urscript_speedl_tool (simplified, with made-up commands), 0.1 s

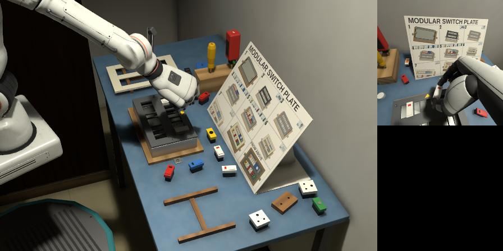R -34 1000 1230, -4 90 42, 96 16 -25, 22, tips 21 37 176, 22 96 178, 9 63 89, -15 60 80, -31 59 73. Base. Camera 1155, 0 67 74, 100 1 0

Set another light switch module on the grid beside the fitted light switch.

speedl(in_tool([0.059, -0.067, 0.047, 0.03, -0.07, -0.80]), a=5)
rq_move(242)
set_thumb([0.000, 0.000, 0.000])
set_index([0.000, 0.000, 0.000])
set_middle([0.000, 0.000, 0.000])
set_ring([0.000, 0.000, 0.000])
set_little([0.000, 0.000, 0.000])
set_base([0.000, 0.000, 0.00])
